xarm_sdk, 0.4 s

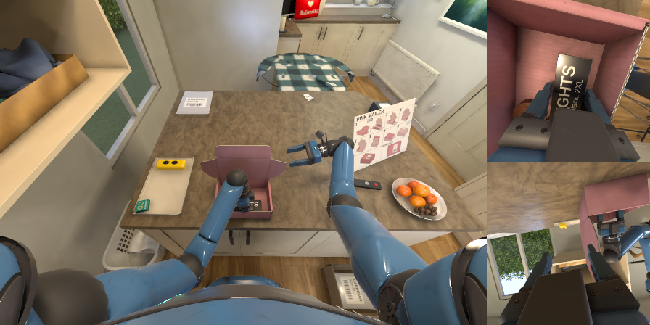R 623 -215 1075, 0 94 -35, -100 0 0, 70. L 450 -14 937, 0 -17 -98, -100 0 0, 65. Base. Head 0 52. Camera 106 0 1686, 62 0 -78, 0 -100 0
right.set_servo_cartesian([622.7, -214.7, 1075.1, -179.9, 69.8, -90.1])
right.set_gripper_position(636)
left.set_servo_cartesian([449.7, -14.3, 937.3, -179.9, -10.0, -90.0])
left.set_gripper_position(583)
base.move(0.0, 0.0, 0.0)
head.move(0.0, 51.5)

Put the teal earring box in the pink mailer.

right.set_servo_cartesian([622.7, -214.6, 1075.2, -179.9, 69.8, -90.1])
left.set_servo_cartesian([449.5, -13.9, 996.1, -177.3, -11.5, -90.0])
